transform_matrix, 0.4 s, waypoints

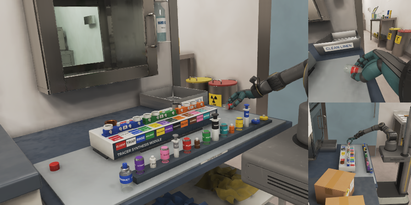R 549 -285 812, 38 67 -64, 87 -49 0, 20, tips 13 20 104, 20 53 105, 5 53 106. Base. Camera -170 691 1145, 77 -59 -25, -62 -78 -7
matrix: 0.312 0.872 0.377 0.549 0.561 -0.489 0.667 -0.285 0.766 0.003 -0.642 0.812; gripper: 0.020; thumb: 0.013 0.020 0.104; index: 0.020 0.053 0.105; middle: 0.005 0.053 0.106
base: 0.000 0.000 0.000

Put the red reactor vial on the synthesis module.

matrix: 0.323 0.870 0.373 0.550 0.566 -0.493 0.660 -0.278 0.758 -0.002 -0.652 0.827; gripper: 0.005; thumb: 0.015 0.037 0.100; index: 0.019 0.046 0.103; middle: 0.005 0.044 0.102
